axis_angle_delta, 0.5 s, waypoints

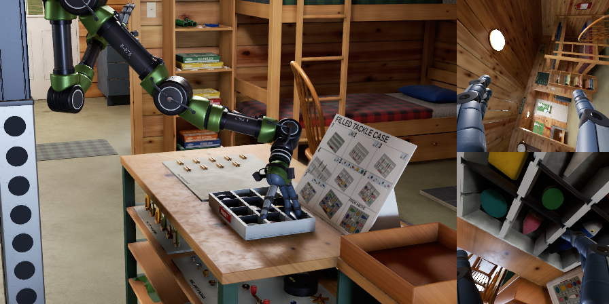R 543 -582 45, -1 -28 -96, 79 58 -17, 126, tips 0 -104 126, 12 50 146, -12 78 145. L 410 586 478, 64 71 29, 19 22 -96, 126, tips 0 75 145, 12 -74 147, -12 -74 147. Base. Camera -245 -2220 718, 35 90 -26, 94 -35 1

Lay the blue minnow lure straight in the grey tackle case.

right position: -0.1 0.0 -1.2; rotation: 0.32 -0.94 0.07 0.1; gripper: 12.6; thumb: 0.0 0.0 0.0; index: 0.0 0.7 -0.1; middle: 0.0 -0.6 0.2
left position: 0.0 0.0 0.0; rotation: -0.98 0.15 0.11 0.1; index: 0.0 0.0 0.0; middle: 0.0 0.0 0.0
base: 0.0 0.0 0.0
